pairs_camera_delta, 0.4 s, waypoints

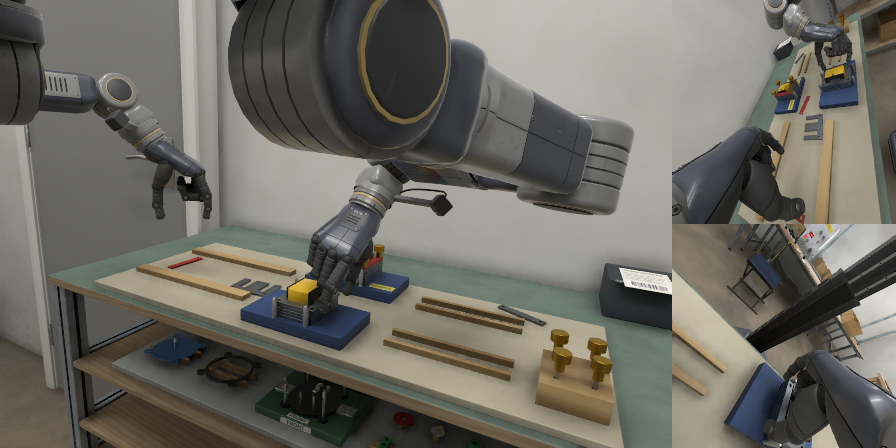R 1 110 665, -25 91 33, -47 19 -86, 41, tips 15 8 124, 15 84 125, 7 43 74, -10 40 66, -21 39 59. L -291 -22 838, -4 97 23, -98 1 -21, 46, tips 15 -5 125, 15 -88 125, 6 -44 74, -10 -40 66, -22 -39 60. Base. Camera 329, 4 -97 -23

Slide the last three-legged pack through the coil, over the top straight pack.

R: position x=-3 y=+3 z=+3 rotation rx=-0.1 ry=+0.0 rz=+0.0 grip=-12 thumb thumb_x=+1 thumb_y=+6 thumb_z=+0 index index_x=+1 index_y=-7 index_z=+0 middle middle_x=+0 middle_y=+0 middle_z=+0 ring ring_x=+0 ring_y=+0 ring_z=+0 little little_x=+1 little_y=+0 little_z=-1 | L: position x=-1 y=+0 z=+1 rotation rx=+0.0 ry=+0.0 rz=-0.1 grip=-1 thumb thumb_x=+0 thumb_y=+0 thumb_z=+0 index index_x=+0 index_y=+0 index_z=+0 middle middle_x=+0 middle_y=+0 middle_z=+0 ring ring_x=+0 ring_y=+0 ring_z=+0 little little_x=+0 little_y=+0 little_z=+0 | base forward=+0 left=+0 turn_left=+0.0
